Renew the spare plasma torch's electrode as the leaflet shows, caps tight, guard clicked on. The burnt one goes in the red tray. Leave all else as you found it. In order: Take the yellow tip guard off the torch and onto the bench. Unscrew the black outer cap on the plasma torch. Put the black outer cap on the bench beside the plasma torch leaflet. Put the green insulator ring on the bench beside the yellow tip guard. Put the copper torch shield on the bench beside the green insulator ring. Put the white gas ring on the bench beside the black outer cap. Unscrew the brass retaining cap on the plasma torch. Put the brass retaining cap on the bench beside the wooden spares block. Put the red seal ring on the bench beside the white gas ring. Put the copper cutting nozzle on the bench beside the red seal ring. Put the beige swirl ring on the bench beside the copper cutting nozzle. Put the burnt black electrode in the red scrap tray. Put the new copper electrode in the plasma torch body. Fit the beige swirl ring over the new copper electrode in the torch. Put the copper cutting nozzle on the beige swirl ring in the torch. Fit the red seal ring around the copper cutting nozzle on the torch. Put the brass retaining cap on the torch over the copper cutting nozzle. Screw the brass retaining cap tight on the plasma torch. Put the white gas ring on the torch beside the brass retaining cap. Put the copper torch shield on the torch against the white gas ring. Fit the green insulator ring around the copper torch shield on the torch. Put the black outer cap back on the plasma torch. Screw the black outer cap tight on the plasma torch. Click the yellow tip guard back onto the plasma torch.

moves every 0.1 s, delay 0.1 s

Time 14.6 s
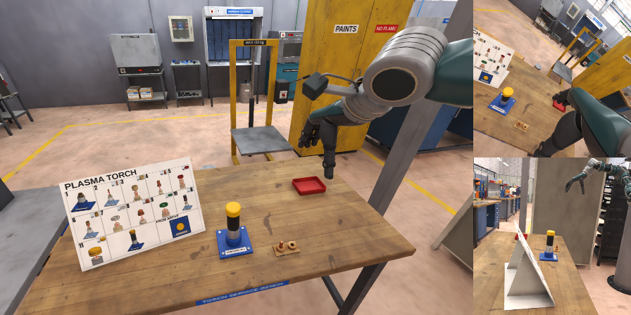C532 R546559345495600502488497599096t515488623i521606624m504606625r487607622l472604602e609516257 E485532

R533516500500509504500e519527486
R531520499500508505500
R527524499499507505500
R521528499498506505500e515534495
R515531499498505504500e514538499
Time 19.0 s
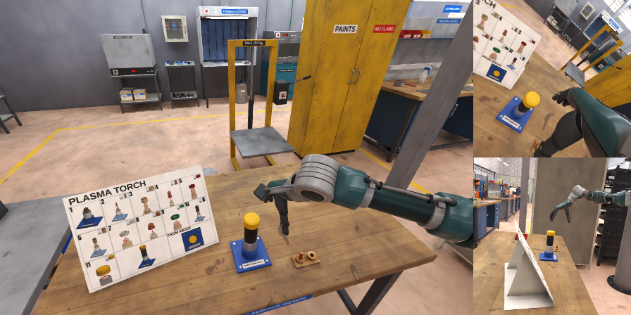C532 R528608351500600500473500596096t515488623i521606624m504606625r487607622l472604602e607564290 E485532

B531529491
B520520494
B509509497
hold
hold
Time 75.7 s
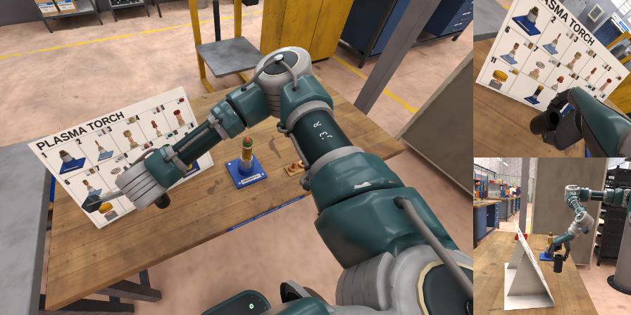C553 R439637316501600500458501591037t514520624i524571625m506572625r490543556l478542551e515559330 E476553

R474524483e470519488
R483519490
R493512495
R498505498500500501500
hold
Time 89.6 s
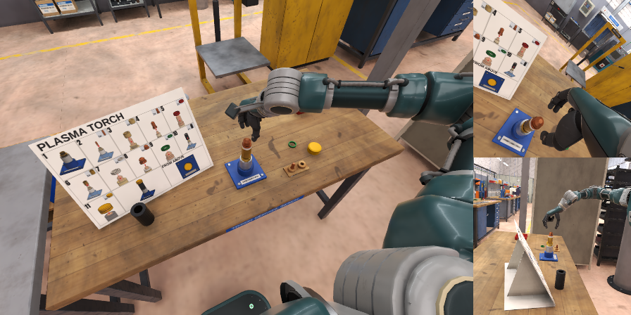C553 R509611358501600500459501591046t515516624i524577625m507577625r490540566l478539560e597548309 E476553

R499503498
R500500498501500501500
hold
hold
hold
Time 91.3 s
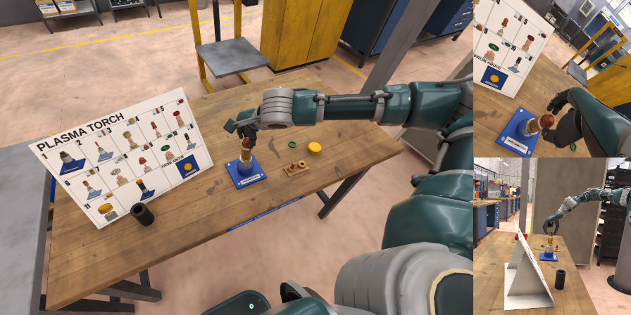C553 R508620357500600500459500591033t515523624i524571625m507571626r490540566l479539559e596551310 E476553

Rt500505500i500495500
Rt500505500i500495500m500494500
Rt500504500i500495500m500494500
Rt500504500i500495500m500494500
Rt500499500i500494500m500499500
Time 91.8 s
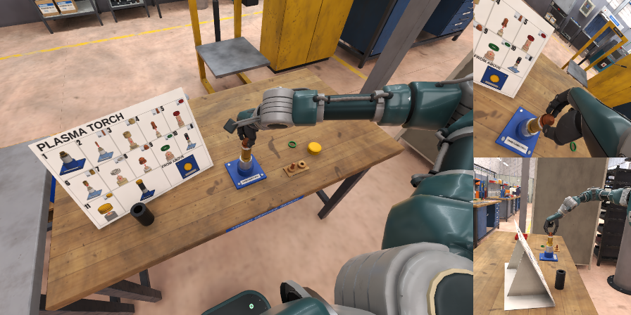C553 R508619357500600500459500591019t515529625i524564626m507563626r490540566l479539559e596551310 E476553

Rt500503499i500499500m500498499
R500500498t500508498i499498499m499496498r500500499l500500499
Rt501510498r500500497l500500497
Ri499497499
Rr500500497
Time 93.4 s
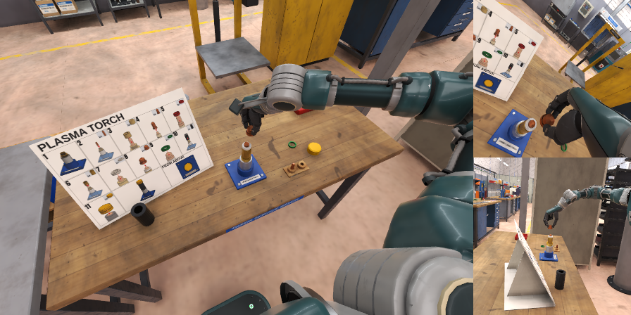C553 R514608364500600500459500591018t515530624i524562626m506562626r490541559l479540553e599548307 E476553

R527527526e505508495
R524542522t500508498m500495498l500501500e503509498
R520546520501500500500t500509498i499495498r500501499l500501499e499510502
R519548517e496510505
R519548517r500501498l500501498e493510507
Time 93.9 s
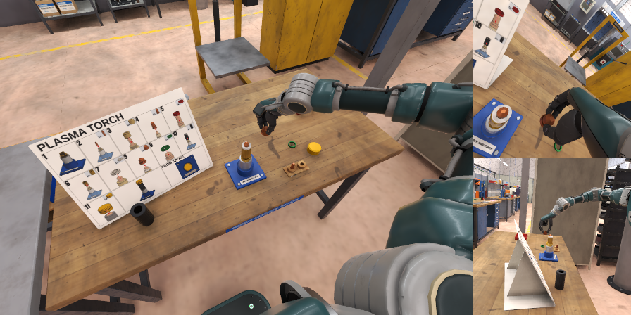C553 R525625375500600499459501591017t515530624i524562625m506562626r490542558l478541553e600551306 E476553

R519548518t500510498e490510510
R519548517
R517544516
R515539514
R511530510
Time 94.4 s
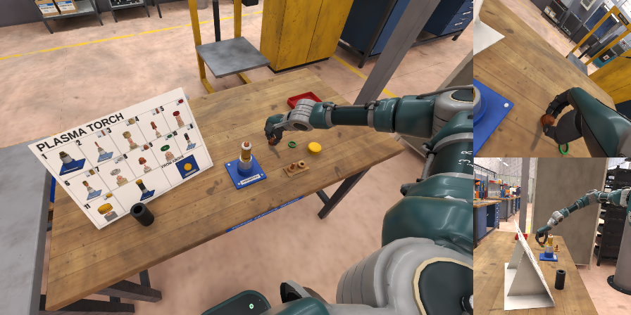C553 R535652385500600499459501591017t515530625i524562625m506562626r490543556l478542551e593558312 E476553

R508521506
R503511502
R501505499t500507498i500497500m500496499
Rr499500501l501499501
hold
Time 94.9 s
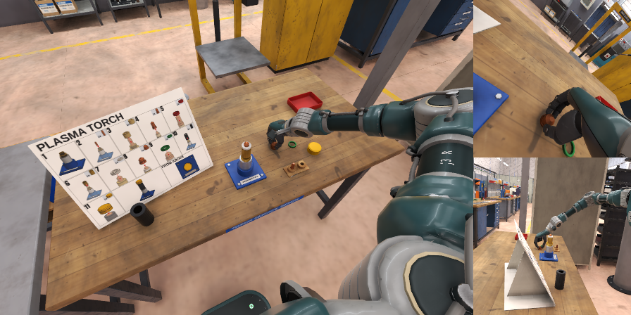C553 R538658387500600500459500591017t515530625i524562626m506562626r490543557l478542551e591561313 E476553

Rl501499502
R499500499
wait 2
Rt500506499i499498499m500497499
Rt500502500i500499500m500499500
Rt500499500i500501500m500501500
Rt500499500i500502500m500502500
Rt500498500i500502500m500502500
Rt500498500i500503500m500503500
Rt500495500i500506500m500507500r500499501l500500501
Rt500491500i500511500m500511500r500500502l500498503
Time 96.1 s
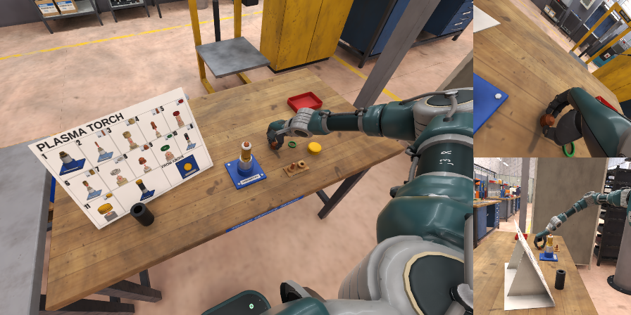C553 R538658387500600500459500591022t514527625i524564626m506564626r490543558l479541553e591561314 E476553

Rt501493500i500509500r501497504l501498503
Rm500505499r501497504l501498503
Rt500499499r500498504l501499502
Rl500500502
hold
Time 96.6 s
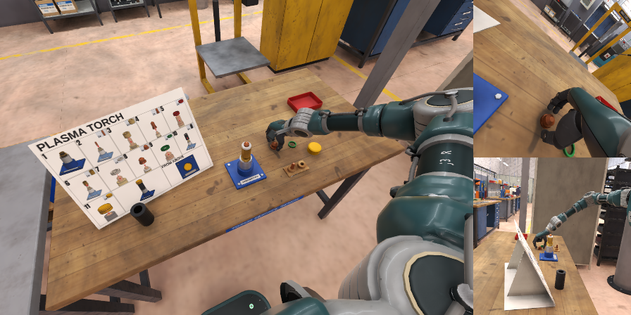C553 R538658387500600500459500591041t515519625i524575626m506574625r490539563l479538557e591561314 E476553

Rr500500502l500500501
Rl500500501
R499498498r500501501l500500501
R499497498r500501501
R499491498l501501501
R499484498
R497473496
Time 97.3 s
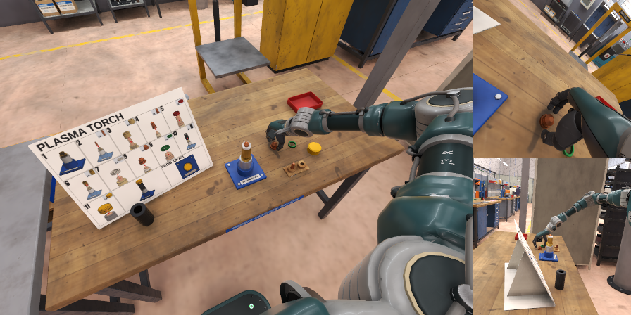C553 R538656387500600500459500591041t515519624i524575626m506575625r490540566l479539559e592560313 E476553

R494466493
R486460486e511485491
R480458479
R475456475
R474455474
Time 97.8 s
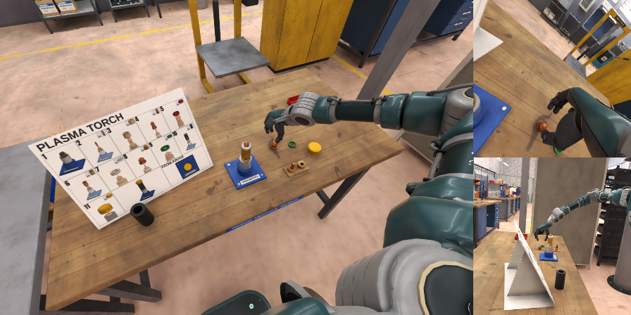C553 R532637381500600500459500591041t515519624i524575626m506575625r490540566l479539560e598554307 E476553

R474455474
R474455474
R472458472
R470465469e498490502
R469482468e492492508
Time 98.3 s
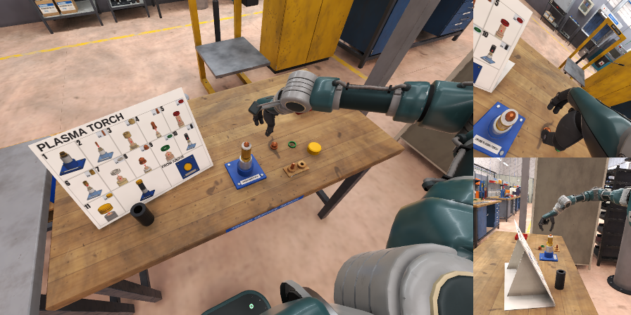C553 R518615368500600500459500591041t515519624i524575626m506575625r490540566l479539560e600550306 E476553

R470499470e489496511
R478513478
R487516487
R495512494
R498506497
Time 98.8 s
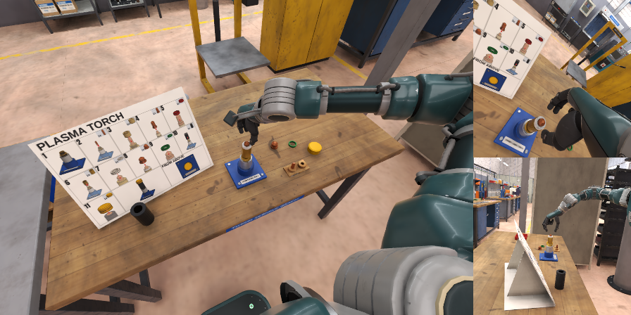C553 R508616357501600500459500591041t515519624i524575626m506575625r490540566l479539560e596549310 E476553

hold
hold
hold
R500504499
R500509499
R500513498
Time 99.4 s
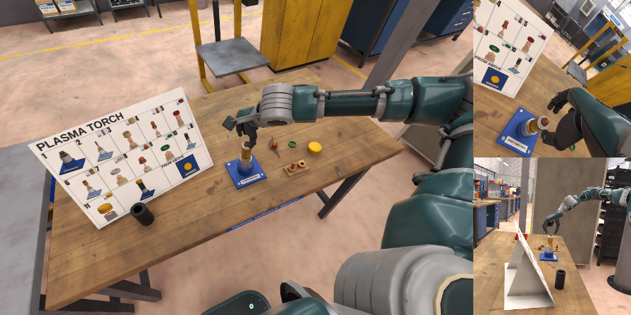C553 R508619357500600500459500591041t515519624i524575626m506575625r490540566l479539560e595550311 E476553

R500514499
R500511499
R500506499
hold
hold
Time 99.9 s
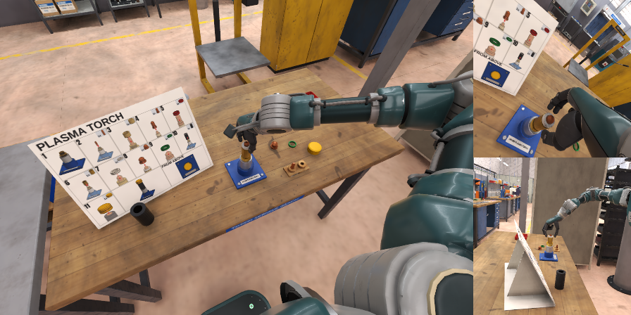C553 R508624357500600500459501591041t515519624i524575626m506575625r490540566l479539560e595551311 E476553

hold
Rt500504500i500494499m500496500
hold
Rt500504500i500494500m500496500
Rt500503500i500496500m500496500
Rt500503500i500496500m500496500
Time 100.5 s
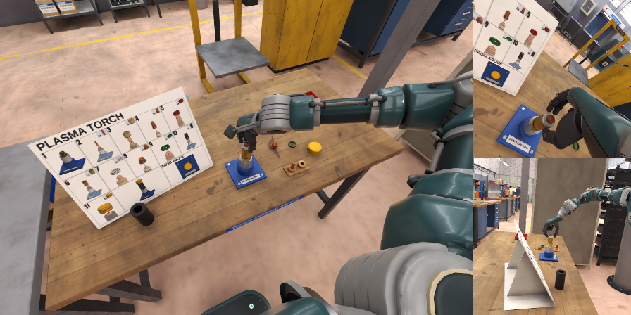C553 R508624357500600500459500591032t515523624i524569625m506570625r490540566l479539560e595551311 E476553

Rt500503500i500495500m500496500
Rt500503500i500496500m500496500
Rt500504500i499500500m500496500
Rt500499500m500495500
R499500498t500503499i499497499m500499499r500500499
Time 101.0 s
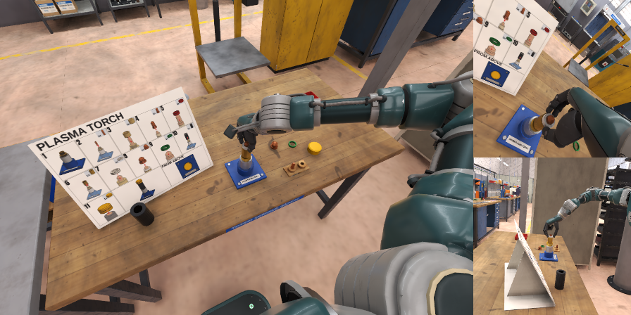C553 R508624357500600500459500591026t515525624i524566625m506565626r490540566l479539560e595551311 E476553

Rt500504499i500496499r500500497l500500498
hold
Rr500500497l500500497
Rr500501497
Rl500501498
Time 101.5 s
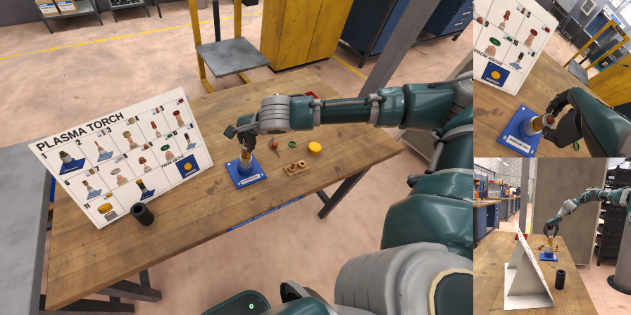C553 R508624357500600500459500591025t515525624i524565625m506566625r490541562l479539556e594551311 E476553

hold
hold
R500492499
R500483499
R499474498
R496471496
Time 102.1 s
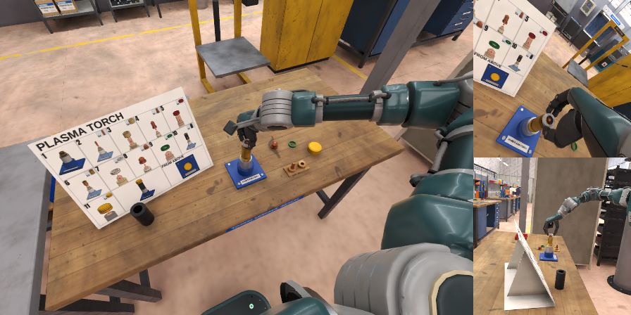C553 R508618357500600500459500591025t515525624i524565625m506566625r490541561l479540555e596550310 E476553

R487471490e496489503
R476477483e489488510
R466493476e480493518
R461511471500500500500e469499524
R460525470m500498500r500500499l500500499
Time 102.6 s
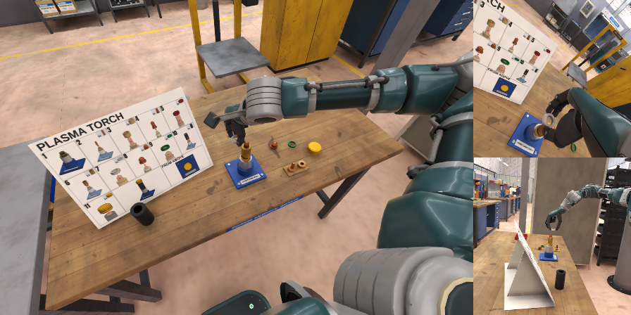C553 R496612348500600500459500591025t515525624i524565625m506566625r490541561l479540555e587546317 E476553

R461532472
R463536472
R463536473t501504499
R463535472e454521519
R463535472e451523515
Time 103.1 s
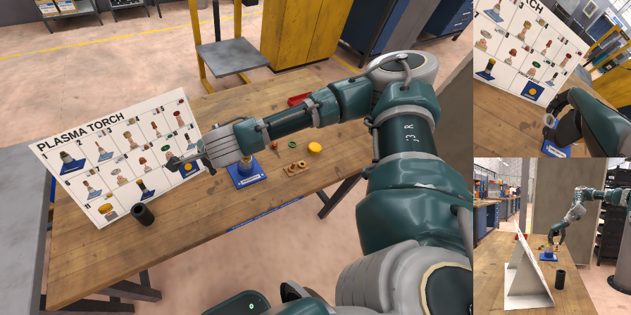C553 R477629334500600500459501591025t515525624i524565625m506565625r490541560l478540555e564555329 E476553

R463535472e451526511
R463535473501500501500e451529506
R463536473
R464535473
R466532474
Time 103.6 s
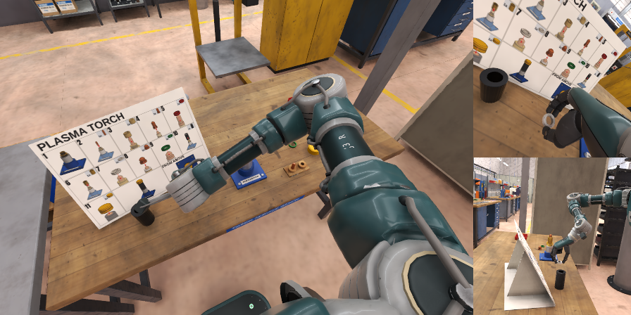C553 R460646322500600500459500591025t515525624i524565625m506565625r490541560l478540555e543567333 E476553

R470529477e462525492
R478524483
R486519490
R494511495
R498505498
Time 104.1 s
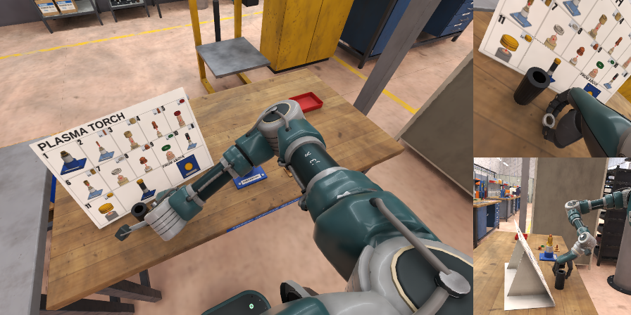C553 R448660314500600500459500591025t515525624i524565625m506565625r490541560l478540555e526580329 E476553

hold
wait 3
Rt500503500i500498500
Rt500501500i500499500m500499500
Rt500499500i500501500m500501500
Rt500499500i500502500m500502500
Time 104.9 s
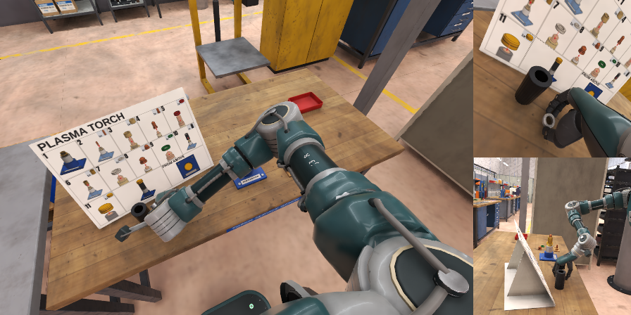C553 R448660314500600500459500591025t515525624i524565625m506566625r490541560l478540555e526581329 E476553

Rt500498500i500502500m500503500
Rt500497500i500503500m500503500
Rt500493500i500508500m500507500r500500501l500500501
Rt500491500i500508500m500507500r500500502l500500502
Rt500491500i500507500r500499504
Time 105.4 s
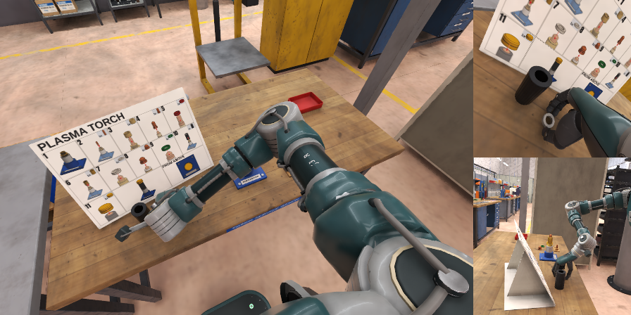C553 R448660314500600500459500591035t515521624i524571625m506571625r490541561l478540555e526581329 E476553

Rt500493500r500499504l500500502
Ri499503500m500502500
Rt500500501r500500502l500500502
Rt500504501i499500500l501499502
Rt501506500i500498500m500498500
R500498499t501507500i500497500r500501498l501499499
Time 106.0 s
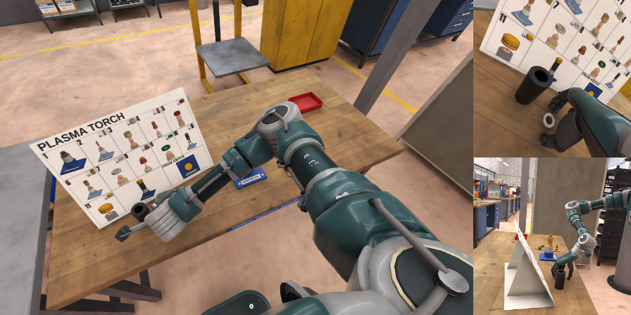C553 R448660314500600500459500591047t514514625i523577625m506576625r490540566l478540559e526581329 E476553

R500492499m500497500r500500497l500500497
R500484499t500501500i501500500m500501500r500500501l500500501
R505475503500503500500l500500502e505485505
R513469508500508499500i500501500l500500502e510480507
R523467516500513500500e520480507
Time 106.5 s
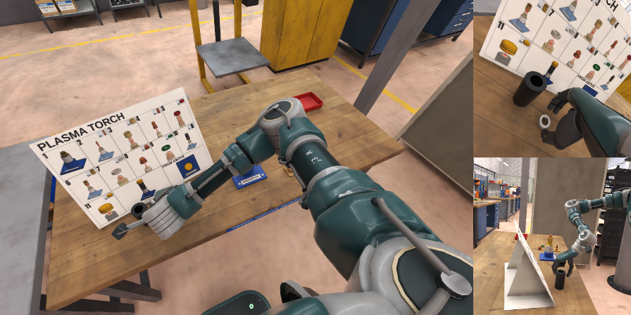C553 R450653315500600500462500592041t515519624i524575625m506575625r490540566l479539559e529575331 E476553

R532468522500517500500e530483506
R538469526500519500500e535481505
R539469526500519499500
R538468526500519499500
R537468526500519499500
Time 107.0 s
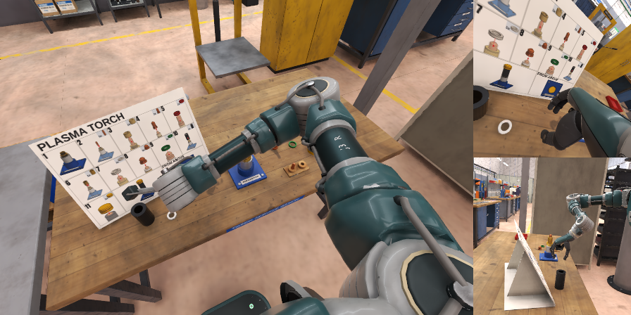C553 R465638326499600500488500599042t515519624i523575625m506575625r490540566l479539559e542568333 E476553

R538468526500519500500e535480497
R538468526500519500500
R538468526500519499500
R538469526500519499500
R538470527501519499500
